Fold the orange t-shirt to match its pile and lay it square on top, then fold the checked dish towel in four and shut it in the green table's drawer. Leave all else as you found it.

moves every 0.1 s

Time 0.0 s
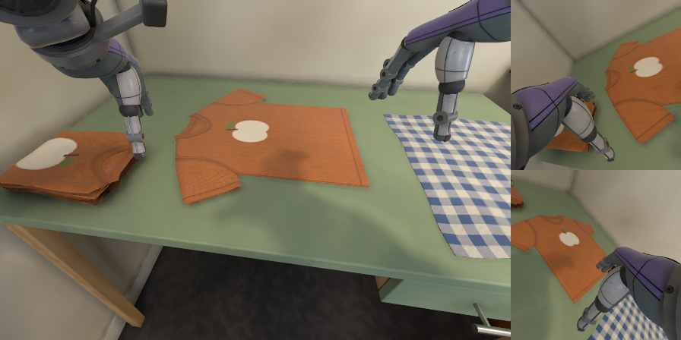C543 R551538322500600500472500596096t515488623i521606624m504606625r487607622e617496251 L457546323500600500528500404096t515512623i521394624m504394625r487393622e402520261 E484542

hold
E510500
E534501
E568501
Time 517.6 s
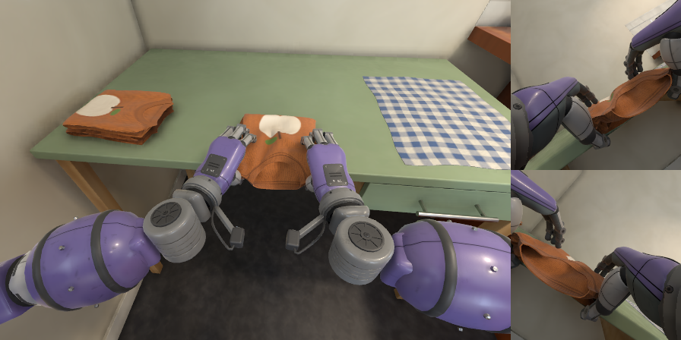C546 R527585336496564576496423564074t515502624i521590625m504591625r487590622e602566259 L494585339526564572478577440068t515493625i521412626m504409625r488412622e405579263 E506546

R500499498t501519500i500488500m500494500 L499499499t500494500i500504500m500503500r500503500
Rt501527498i500484499m500491499r500495500 Lr500503500
R500500499t501520498i500488499m500491499r500494500 L500499499t500494500i500504500m500503500
R500498500t500514498m500492499r500491500 L500499499t500494500i500503500m500503500r500504500
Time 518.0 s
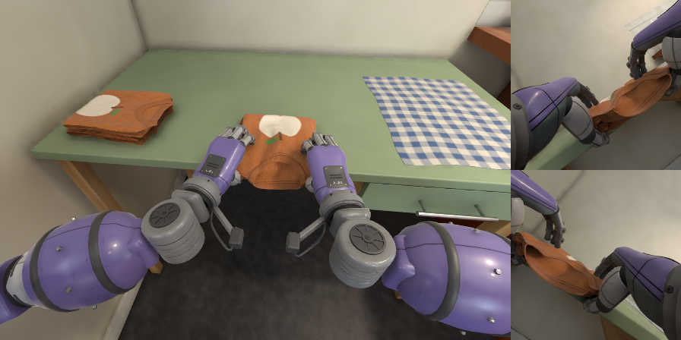C546 R527585335495565576496424565046t516516624i521574625m504581624r487582622e602566259 L494584339526564572478577440061t515490625i521415626m504412625r488415622e404579263 E506546

Rt500509499m500494500r500491500 L499499499t500494500i500503500m500503500r500504500
R501498502t500505499i500501500m500498500r500496500 Lt500494500i500503500m500503500r500504500
R501498501t499500500i500505501m500501501r500502500 L500499499i500504500m500503500r500503500
Rt499495500i500508501m500504501r500506500 Lt500494499m500503500r500503500
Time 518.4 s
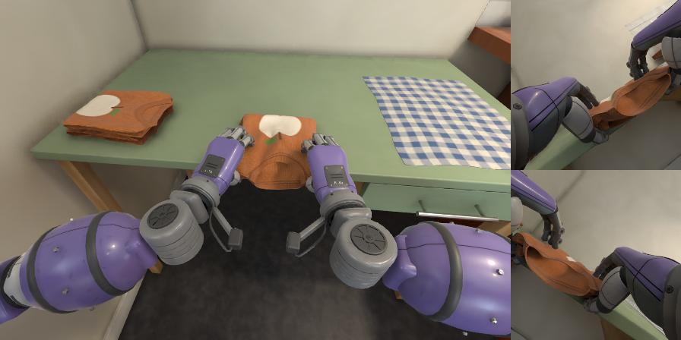C546 R527584335495565576496424564046t516516624i521576625m504578625r487578622e602566258 L494584338526564572478577440054t515486625i521419626m504416625r488420622e404579263 E506546

R501498500t499497500i500505500m500502500r500504500 L500499499t500494499i500503500m500504500r500503500
R500498499m500501500 L499499499t500494499i500504499m500504499r500504500
Rt499501500r500498500 L499498499t500494499i500504499m500504499r500504500
R500499499t500506500i500497500m500499500r500494500 Lt500494500i500504500m500503500r500504500
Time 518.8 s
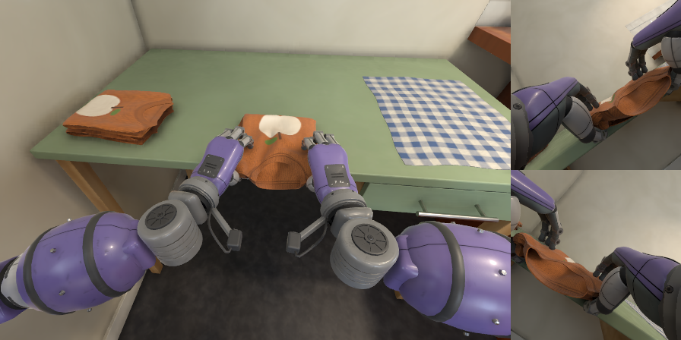C546 R527583335496564576496423564051t515514624i521580625m504580625r487579622e602565258 L493583338526564572478577440044t516481624i521424625m504420624r488424622e404578262 E506546

R500498499t501513499i500494500m500497500 L500498499m500503500
R500498498499499500500t501520497i500489499m500494499e502495501 L500498499499500500500t500495499i500503500m500503500r500503500
R500498499t501514497i500492499r500497500e502495502 L500498499t500494499i500503500m500503500r500503500
R501498500t500506499i500497500m500496500r500495500 L500498500m500503500r500503500
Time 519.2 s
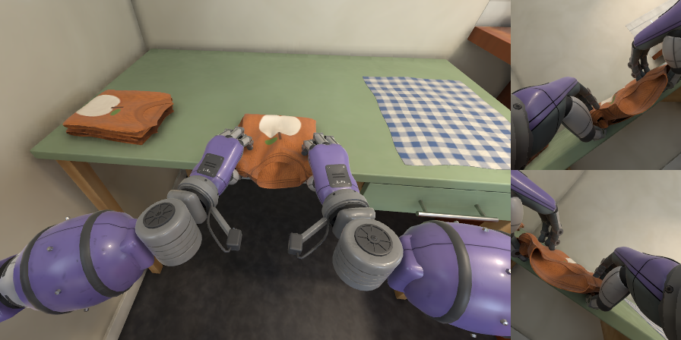C546 R527583334495565576495424565031t516525623i521569624m504575624r487573622e603564259 L493582337527565571478576439036t516477623i521427625m504424625r488428622e404578263 E506546

R501497501r500495500 L499498500t499496500i500502500
R501497501499501500500m500498500r500496500 L499498500499500500500t499496500i500502500m500502500r500502500
R500498500i500499500m500498500r500497500 Lt499495499i500503499m500502500r500502500
R500498500499500500500t499504500 L500498500499500501500t500495499m500502500r500502500
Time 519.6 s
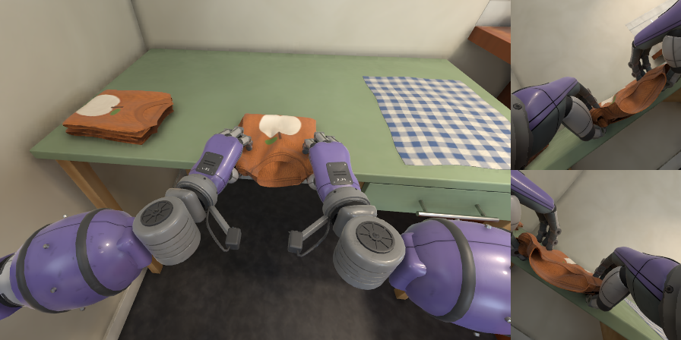C546 R527582334495566575496425566030t516526623i521570625m504572625r487568622e603564259 L493582337526566571478575438031t516475624i521430625m504427625r488431622e403577263 E506546

R500497500i500498500 L500497500499500501500i500502500m500502500r500502500
R500497500498500500500t500504500i500498500m500498500r500499500 L500497500498500501500
R500498500498500500500i500498500r500498500 L500498500t500496500i500501500m500501500
R500498500498500500500t500504499i500498500m500498500 L500499500498500501500i500502500m500502500r499502500
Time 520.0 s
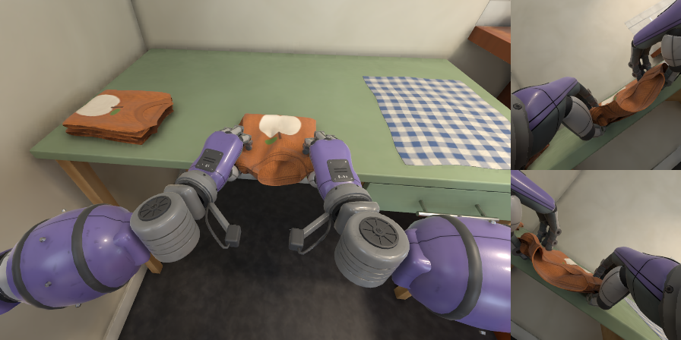C546 R527581333495568573496426568026t516528624i521568625m504570625r487567622e603563259 L493581337526567569477574437028t516473623i521432625m504428625r488432622e403576264 E506546

R500499500498500500500t500504499i500498500m500498500r500498500 L500499500498500501500t499496500
R500499501498500500500t500504499i500498500m500498500r500498500 L500499500498500501500t499496499i500502500m500502500r500502500
R500500501498500500500t500504500i500498500m500498500 L500499501498500501500t499496499i500502500m500502500r500502500
R500500501497500500500t500505499i500497499m500498499r500498500 L500500501498500501500t500496499i500503500m500502500r500502500
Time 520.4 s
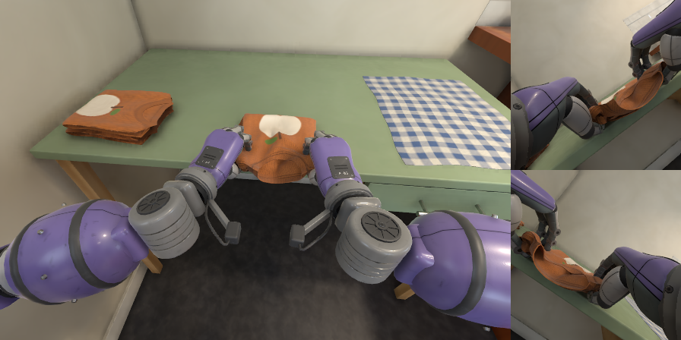C546 R527580334495570572496428570019t516532623i521565625m504568625r487564622e603562260 L493580337525570567476572435022t515469623i521434625m504431625r487435622e403575265 E506546

R500500501497500500500t500506499i500496499m500497500 L500500501497500501500t500496499m500502500
R500500501497500500500t500505499i500496499m500497500r500498500 L500500501t500495499i500503499m500503500r500502500
R500500501t500504499m500497500 L501500502498500500500t500494499i500504499
R500500501499500500500t500503499i500497499m500497499r500498500 Lm500502499r500502500
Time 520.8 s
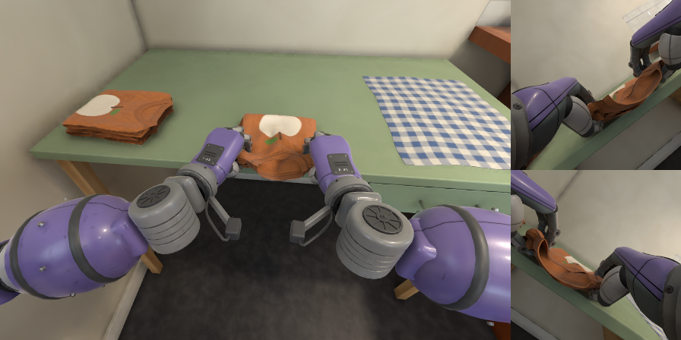C546 R527581334495572569496431572010t516538622i521562624m504564624r487562622e603561260 L493581337524572565475569432012t516463622i521438624m504434625r487437622e403575266 E506546

Ri500497500 L500500501499500500500i500503500m500502500r500502500
Rt500503500r500498500 Lt500497500m500502500
Rm500499500 Li500503499m500502500r500502500
Rt500503499i500497499m500498500r500498500 Lt500496499i500503499m500502500r500502500
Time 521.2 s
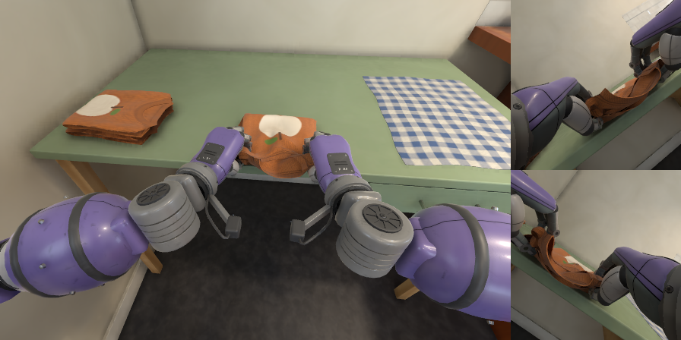C546 R527581334495573569496431573008t516539622i521561624m504563624r487560622e603561260 L493581337524573564475569432008t516461622i521440624m504437624r487440622e403574267 E506546

Rt500504499i500496499 Li500504499m500503500r500502500
Rm500498500 Lt500496499
Rr500499500 Lr500501500
Rt500504499i500496499m500498500 Lt500496499r500501500
Ri500495499r500499500 Li500504499m500502500r500502500
Rt500505499r500499500 Lt500495499
Rm500498500r500498500 Li499505499
Lm500502499
Rt500506498i500494498m500497499 Lt500495498i500506499r500501500
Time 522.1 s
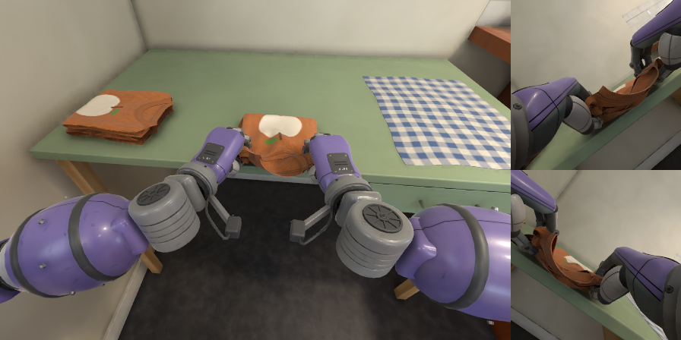C546 R527581334495573569496431572005t516540623i521560625m504561625r487557622e603561260 L493581337524573564475569432006t516460623i521440625m504439625r487443622e403574267 E506546

Rr500499500 Lt500494498m500503499
Lr500501500
hold
Li499506498r500501500
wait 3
R500497500499500499500 L500497500499500501500e499494504
R501493501497500499500 L500493500498500501500
R501488502496499500500 L499488501497500502500
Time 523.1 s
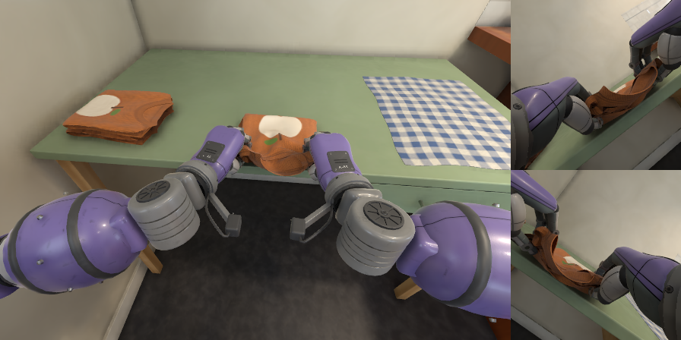C546 R527580334496574567495433574005t516540623i521560625m504560625r487556622e603560261 L493580337523574564475568431005t516461623i521441625m504440625r487445622e403573268 E506546

R502485502496499500500 L499485502496500502500
R502482503495500499500 L499481504495500502500
R502480505493500499500e500481511 L500480505494500502500
R501480506492500500500e500479511 L500480507493500503500
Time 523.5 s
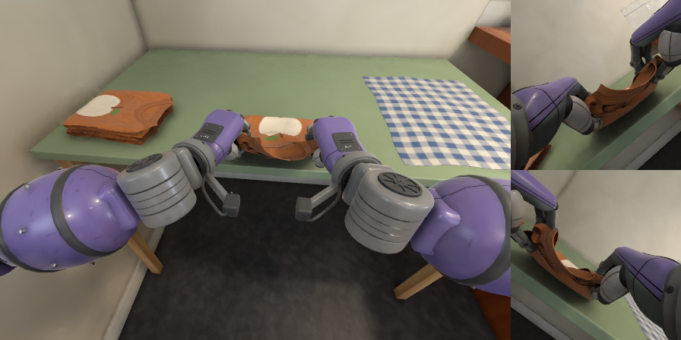C546 R528573335496579561494438579005t516540623i521560625m504560624r487556622e604554264 L493573338521578558473562426005t516461623i521441625m504440625r487445622e404568273 E506546

R501479508492500500500t500507497i499494498 L500480508493500503500
R501480508493500499500t500506498i499494499 L500480508493500503500
R502480509493500499500 L500481508493500503500
R502481509492500500500 L501481510493500503500
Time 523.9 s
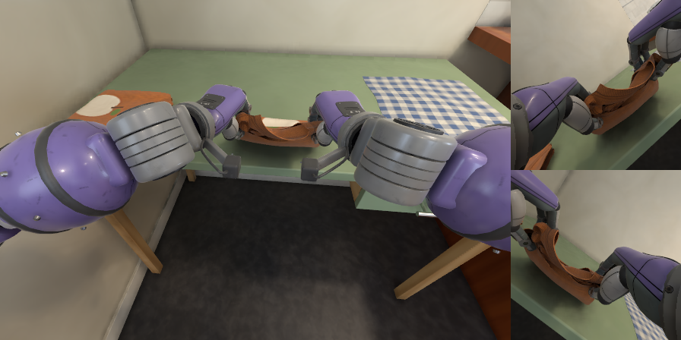C546 R528565338497585553494447585005t516540623i521559625m504559624r487556622e603547268 L492565341518585550470553421005t516461623i521441625m504440625r487445622e406561280 E506546

R502482510493500500500m500498500r500499500 L501482511493500502500e507481515
R501484510494500500500t500507498i500494498 L501483510494500502500
R501485509494500499500 L500485509495500502500t501492497i500507498m500502499
R501488508m500498499 L500489507496500501500t500493498i500506498
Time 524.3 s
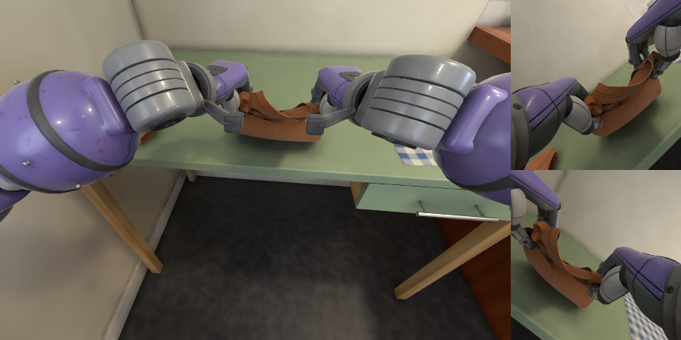C546 R529559342497590544493456589004t516539623i521559625m504559625r487555622e602541271 L493559345515589542469545416005t516461623i521441625m504440625r487445622e410555286 E506546

R501492506497500500500t500508497r500499500 L500492506497500501500
Lt500493498
R500498501 L501498501r500501500
hold
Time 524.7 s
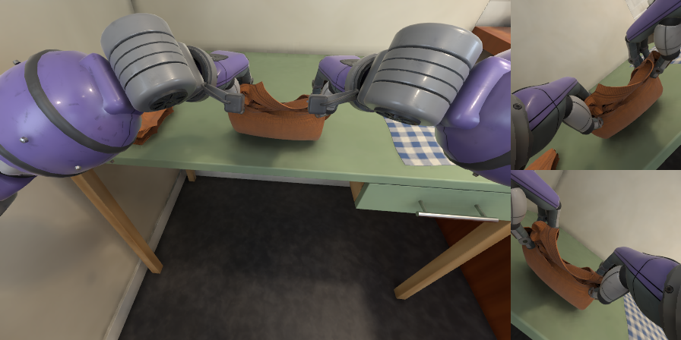C546 R529556344497591542493458591004t516539623i521559625m504559625r487554622e601540272 L493556347514591540468542415005t516461623i521441625m504441624r487445622e411553287 E506546

hold
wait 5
R501496502499500500500 L499496502498500501500
R501492505497500499500 L499491505497500501500
R501485507495501499500e494485508 L500485508496500502500
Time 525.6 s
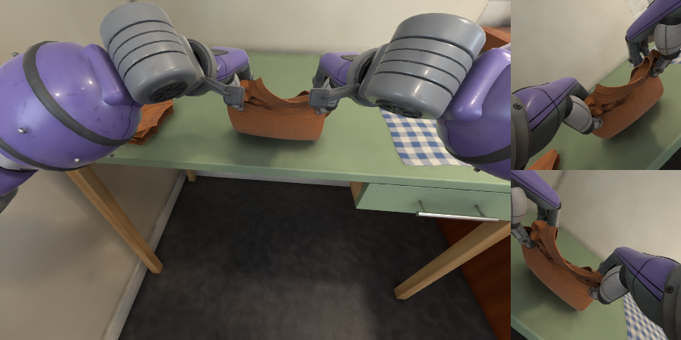C546 R529555344497591541493459591004t516539623i521559625m504559625r487554622e600538273 L493555347514591538468541414005t516461623i521441625m504441624r487446622e412551288 E506546

R501482507494501500500e494482508 L501482508494500502500
R502478507493500500500 L501478508493500502500
R502476507493500499500 L500476506493500502500
R501475505493500499500 L500475504494500503500
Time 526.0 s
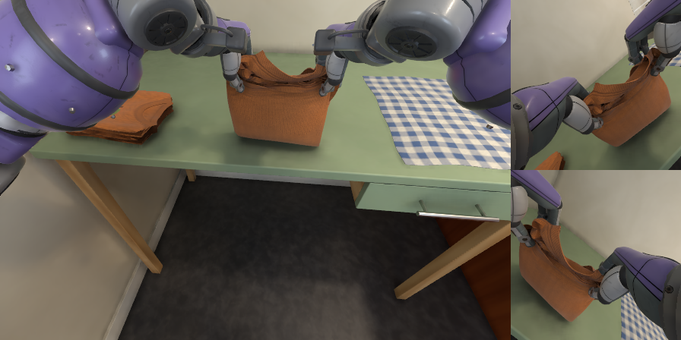C546 R530546347498595531494469595004t516539623i521559625m504559625r487554622e597531276 L493546350511595529467531411005t516461623i521441625m504441624r487446622e416544293 E506546

R500475501494500500500 L500475501494500503500
R500475498494500500500 L500475498495500502500e509477507
R499473496495500500500 L500473496495500502500
R499474494495500499500 L499475494495500502500
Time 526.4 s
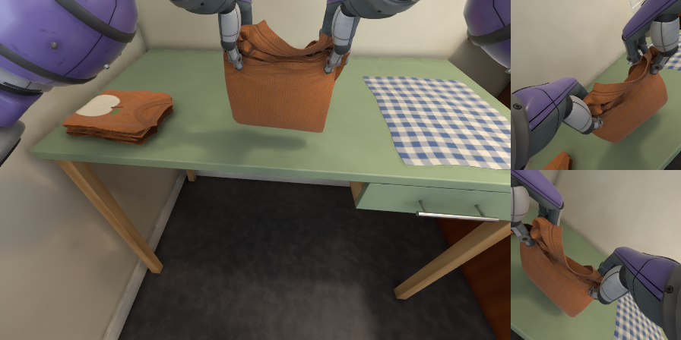C546 R530536346498597523493477597004t516539623i521559625m504559625r487554622e594524278 L493536350508597522466523409005t516461623i521442625m504441624r487446622e420536296 E506546

R500476492495500499500 L499476493495500502500
R499480491495500500500 L499480491496500502500
R499484490496500500500 L499484490496500502500
R499489490497500499500 L499489490497500501500
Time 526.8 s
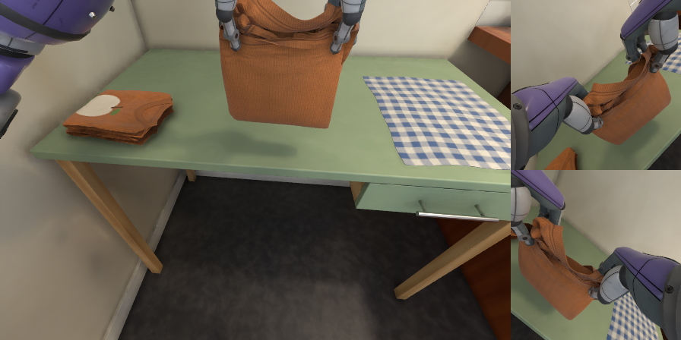C546 R529528342499599516493484598004t516539623i521559625m504559625r487554622e592519280 L492528346505599515466516407005t516461623i521442625m504441624r487446622e423529298 E506546

R500493491498500499500 L499492491498500501500
R500497495
R500499498499501500500 L500499498
hold
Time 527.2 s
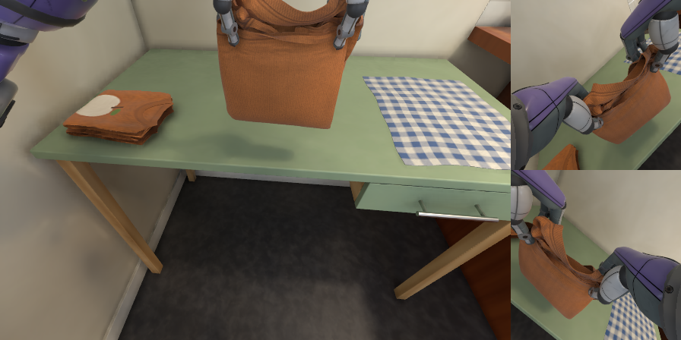C546 R529526340500599515493485599004t516539623i521559625m504559625r487554622e591517280 L492526343504599514465514407005t516461623i521442625m504441624r487446622e424527298 E506546

hold
hold
hold
hold
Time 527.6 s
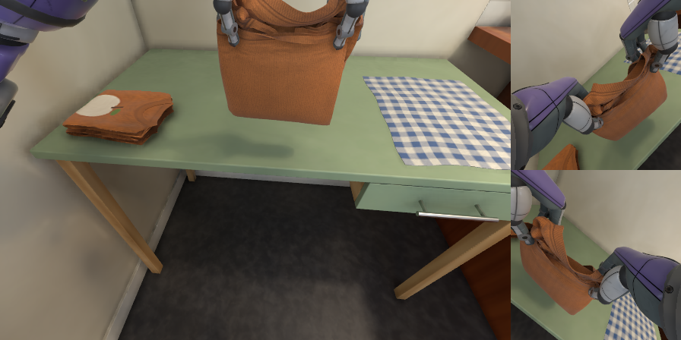C546 R529526340500599514494486599004t516539623i521559625m504559625r487554622e591517280 L492526343504599513465514407005t516461623i521442625m504441624r487446622e424527298 E506546

B501499502
B504497508
B510494518
B515491530
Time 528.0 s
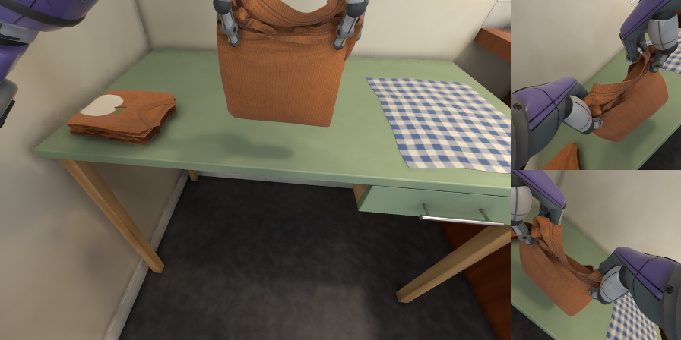C546 R529526340500599514494486599004t516539623i521559625m504559625r487554622e591517280 L492526343504599514465514407005t516461623i521442625m504441624r487446622e424527298 E506546

B521488542
B526485552
B531482561
B534480568
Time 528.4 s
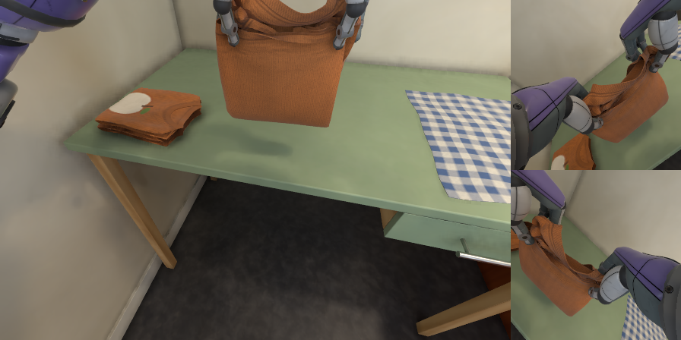C546 R529526340500599514494486599004t516540623i521559625m504559625r487554622e591517280 L492526343504599514466514407005t516461623i521442625m504441624r487446622e424527298 E506546

B537479573
B540478578
R500500501 B541477582
B542476584
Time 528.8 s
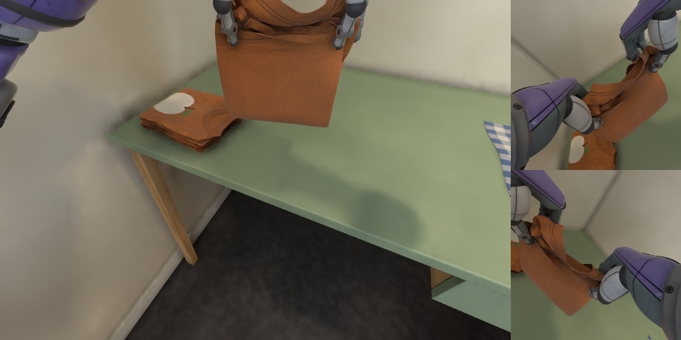C546 R529526340500599514494486599004t517540623i521559625m504559625r487554622e591517280 L492526343504599514465514407005t516461623i521442625m504441624r487446622e424527298 E506546

B542477584
B540478579
B539478578
B536479571
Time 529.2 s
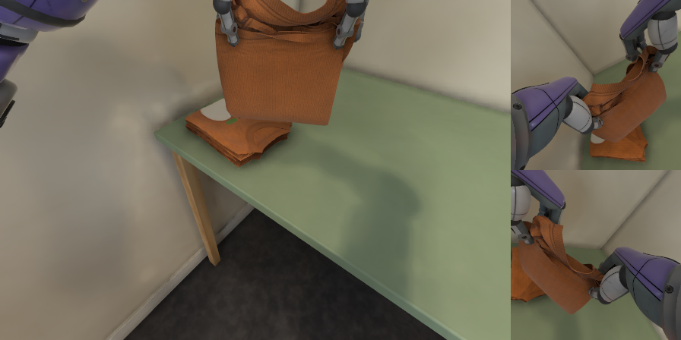C546 R529526340500599514494486599004t517540623i521559625m504559625r487554622e591517279 L492526343504599513465514407005t515461623i521442625m504441624r487446622e424527298 E506546

B533481565
B528484557
B524486549
B518489537
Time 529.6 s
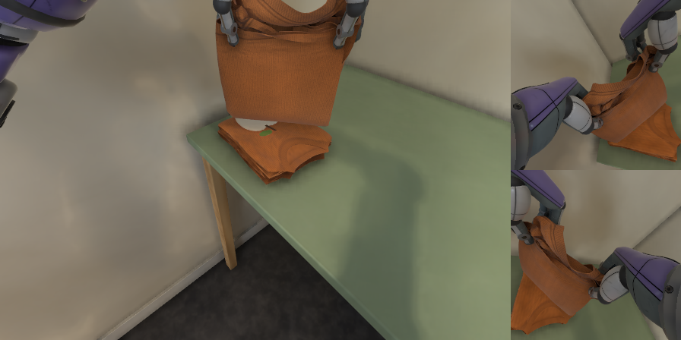C546 R529526340500599514494486599004t517540623i521559625m504559625r487554622e591517279 L492526343504599513465514407005t515461623i521442625m504441624r487446622e424527297 E506546

B513492527
B507495515
hold
hold
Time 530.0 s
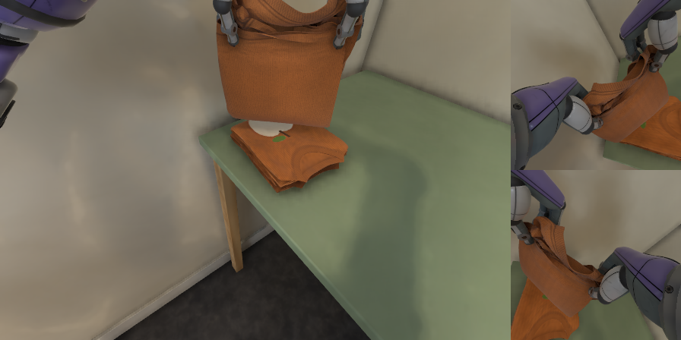C546 R529526340500599514494486599004t517540623i521559625m504559625r487554622e591517279 L492526343504599513465514407005t515461623i521442625m504441624r487446622e424527298 E506546

hold
hold
hold
hold
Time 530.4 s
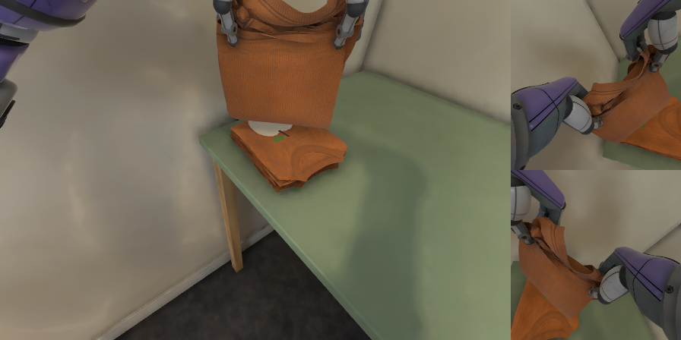C546 R529526340500599514494486599004t517540623i521559625m504559625r487554622e591517280 L492526343504599513465514407005t515461623i521442625m504441624r487446622e424527298 E506546

hold
hold
hold
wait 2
R499500503500498500500 L499500501500498500500
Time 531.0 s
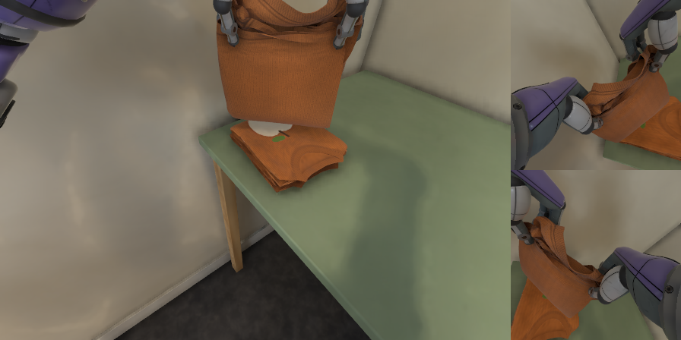C546 R529526340500599514494486599004t517540623i521559625m504559625r487554622e591517280 L492526343504599513465514407005t515461623i521442625m504441624r487446622e424527298 E506546

R499500507500496500500 L499500502500497500500
R499500511500495500500 L498500504500495500500
R498500514500493500500 L498500505500493500500
R497500516500491500500 L497499505500491500500
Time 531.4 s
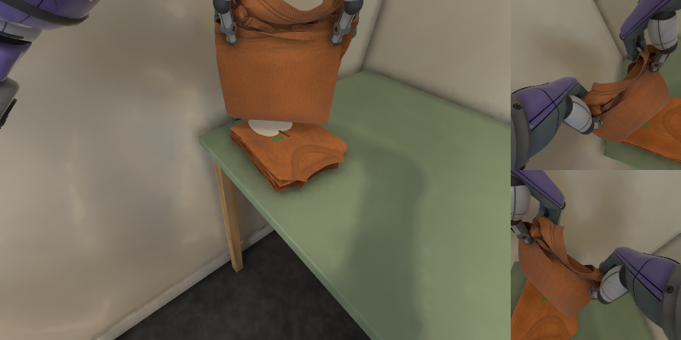C546 R529526344499599514487486598004t517540623i521559625m504559625r487554622e590518280 L491526345504599514472514405005t515461623i521442625m504441624r487446622e425527298 E506546

R497500518500490501500 L497500506500490500500
R497499519500490501500 L497500506500490500500
R497499519500490500500t500508497i500493497m500497499 L498500506500490500500e502490500
R496500519500490500500t500507498i500493498m500498499 L498499506500490500500e500486499
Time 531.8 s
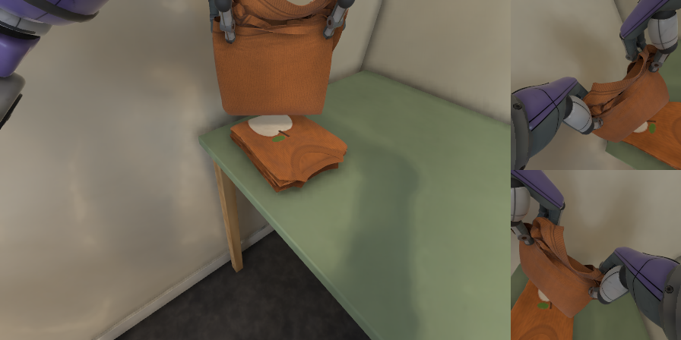C546 R527526352496599513473487595003t517540623i521559625m504558624r487554622e587519282 L490526347502599514486514402005t515461623i521442625m504441624r487446622e426525299 E506546

R496500519501491500500 L498500507500490500500e500488499
R496501519501490500500t499507498 L498500507500490500500e503489500
R496500519501490500500 L499500507500490500500e504488500
R496501520500489501500 L499500507501490500500e504490500
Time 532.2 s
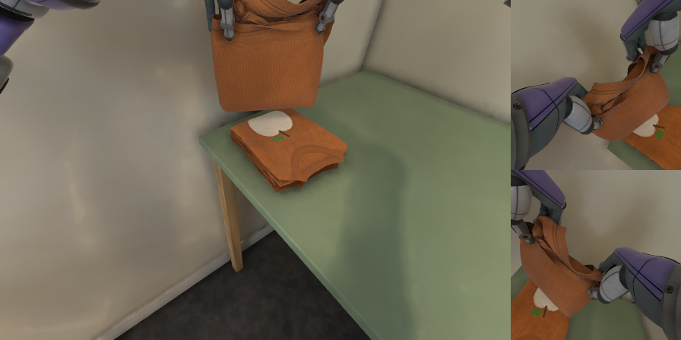C546 R525526359495599513460486590003t517540623i521559625m504558624r487554622e583519285 L489526350500599514500514401005t515461623i521442625m504441624r487446622e427519298 E506546

R495501522500489501500t499509497i499492497m501498499 L500501507501489500500e506487500
R494502524501488500500 L500502509501488500500e507486500
R494502524501488500500t500511496i499491497m500497499 L500502509501488500500e509488501
R495503523501488501500t500514495i500489497m500496499 L501504509501488500500
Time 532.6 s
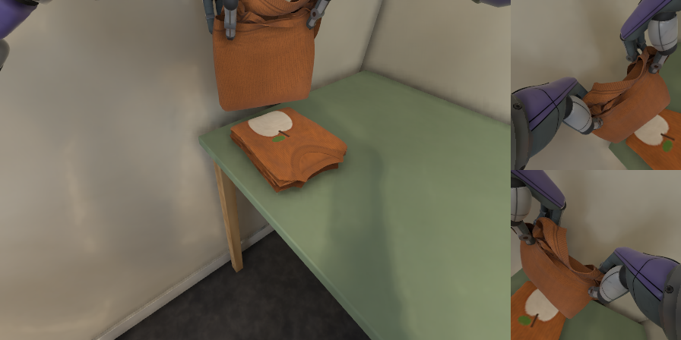C546 R523527369492599511445486582003t517540623i520559625m504558624r487554622e574518289 L489527354498599515516515402005t515461623i521442625m504441624r487446622e430515299 E506546

R495503521502489501500t500516494i500488496 L501504508501489500500
R496504518502491500500t500518492i500486495m500495498r500499500 L501505507501491501500
R497505514502493500500t501521490i499484493m500494497 L501505505502493501500
R498506508502496502500i499484494 L501506502503496501500
